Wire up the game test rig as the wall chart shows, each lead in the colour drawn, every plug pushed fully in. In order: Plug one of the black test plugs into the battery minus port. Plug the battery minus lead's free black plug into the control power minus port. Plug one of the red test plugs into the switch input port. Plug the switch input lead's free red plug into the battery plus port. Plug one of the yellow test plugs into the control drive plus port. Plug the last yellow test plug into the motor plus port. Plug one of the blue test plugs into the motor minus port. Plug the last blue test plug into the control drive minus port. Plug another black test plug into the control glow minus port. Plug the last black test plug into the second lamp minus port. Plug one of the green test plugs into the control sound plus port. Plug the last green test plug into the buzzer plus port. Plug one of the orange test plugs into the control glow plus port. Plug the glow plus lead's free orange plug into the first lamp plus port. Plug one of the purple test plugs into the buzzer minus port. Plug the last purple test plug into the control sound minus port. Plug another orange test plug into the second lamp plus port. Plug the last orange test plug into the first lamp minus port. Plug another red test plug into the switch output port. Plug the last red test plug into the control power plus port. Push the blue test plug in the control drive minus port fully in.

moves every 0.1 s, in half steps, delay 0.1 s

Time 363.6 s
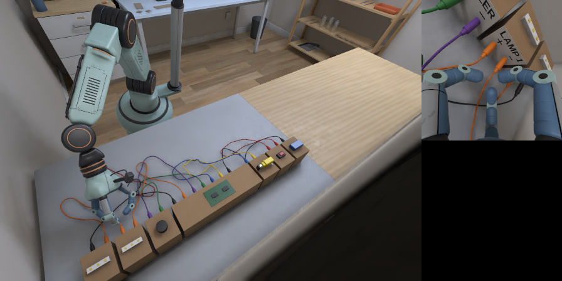C550 R443643298534575443436475428026t500477633i517510633m482510632e433558413

R490454568534542499500
R491456567535546501500
R495456569535550501500
R494456572534556504500
R494454579533562509500
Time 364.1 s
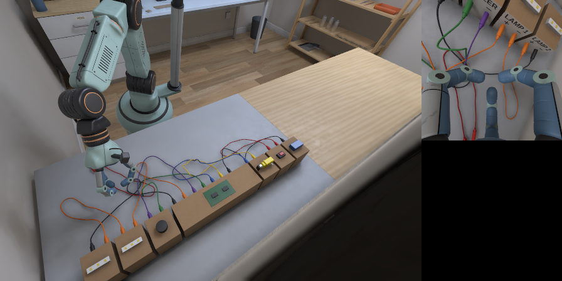C550 R440632315517588456413492451024t500480633i517510633m483510632e435553426

R492450585531566510500
R495452581525560511500
R496458575518550513500
R498472558512532509500
R498482542507516505500
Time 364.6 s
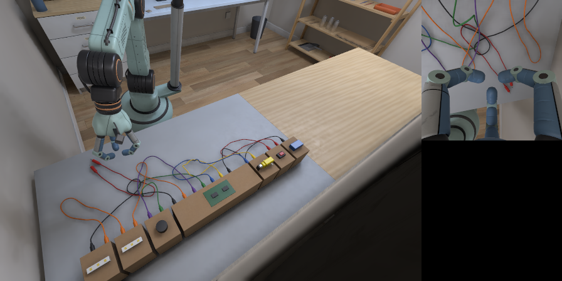C550 R438620337490597476401490501024t500480633i517510633m483510632e436550438

R498492522
hold
R500500500
hold
hold
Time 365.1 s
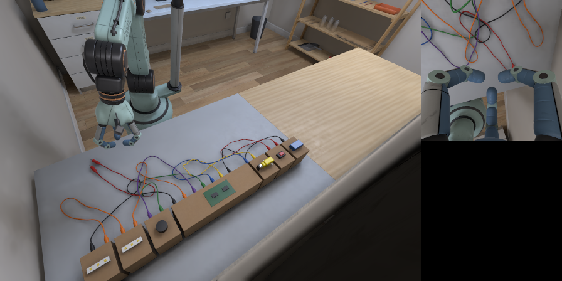C550 R437618342486597480401488508024t500480633i517510633m483510632e436549441

B500503500
B500507500
B500511499
B500516499
B500520499
B500524499
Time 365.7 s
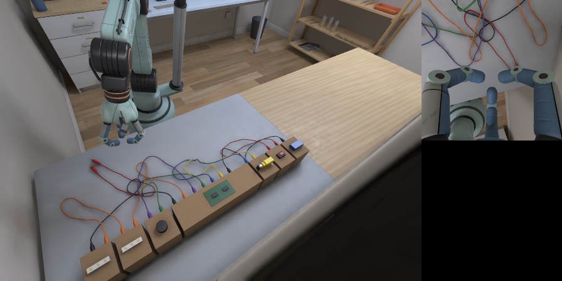C550 R442618345486597480401488508024t500480633i517510633m483510632e441549445

B501527499
B501530499
B500533498
B500535498
B500536498
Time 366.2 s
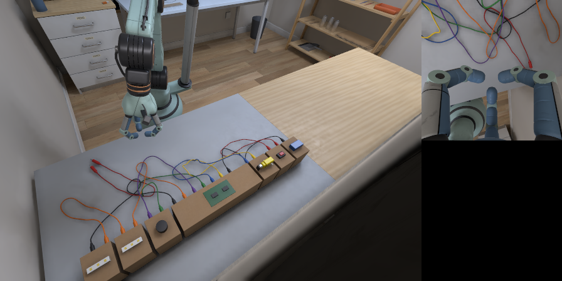C550 R453618353486597480401488508024t500480633i517510633m483510632e452549452

B501538499
B501538499
B500537498
B500535498
B500535498
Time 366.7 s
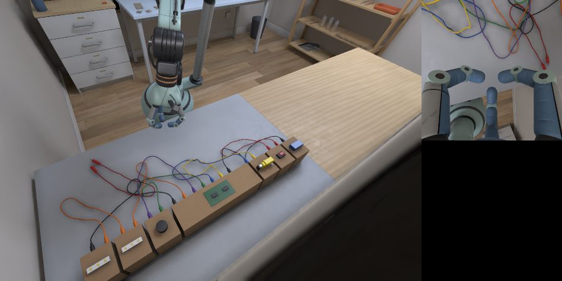C550 R470618364486597480401488509024t500480633i517510633m483510632e469549463

B501533499
B501530499
B500527499
B500524499
B500520499
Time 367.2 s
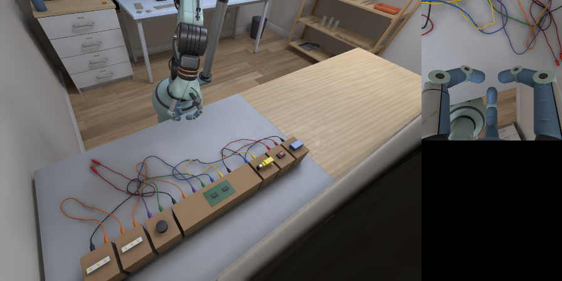C550 R483618373486597481401488510024t500480633i517510633m483510632e483549472

B500515499
B500511499
B500507500
hold
hold
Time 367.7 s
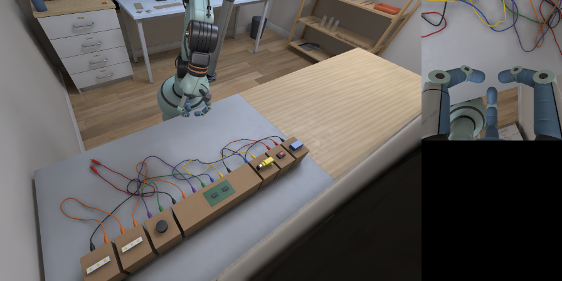C550 R490618378486597480401488510024t500480633i517510633m483510632e490549476

R475498489500504500500
R449496478500512500500
R423506465503526501500
R410518458505538502500
R404526455505546504500
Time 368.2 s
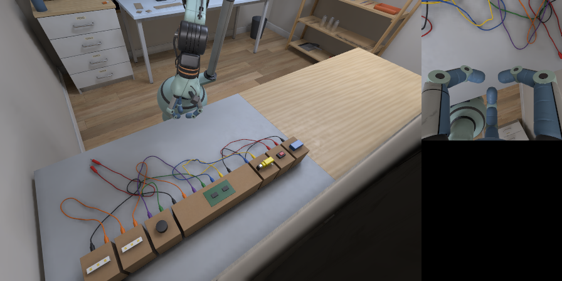C550 R480618373484597483403488520024t500480633i517510633m483510632e490550471

R402530456503550505500
R402532456501552506500
R402534456500556509500
R402536456500558512500
R403538458499556514500
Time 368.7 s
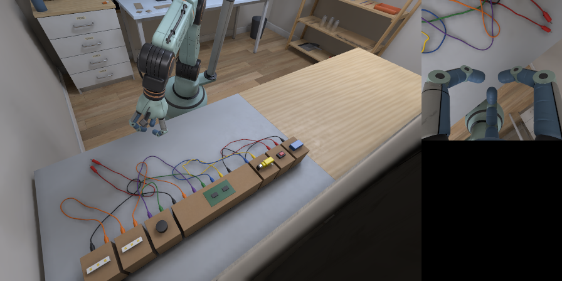C550 R453626362475597496423483561024t500480633i517510633m483510632e484557450

R403540458497556515500
R405540457495554516500
R405542457495550516500
R409542459494546515500
R417540466494538515500
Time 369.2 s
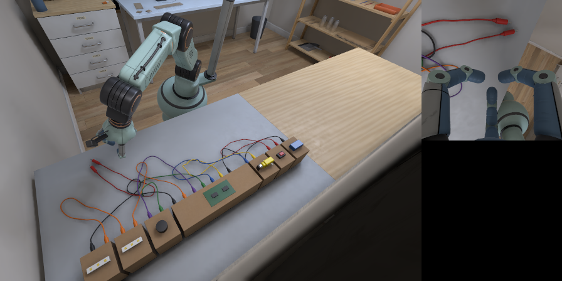C550 R424637350464593512470477593024t500480633i517510633m483510632e469577424

R430538473496528514500
R446532482496518509500
R464526488497510504500
R484514495
R495504498
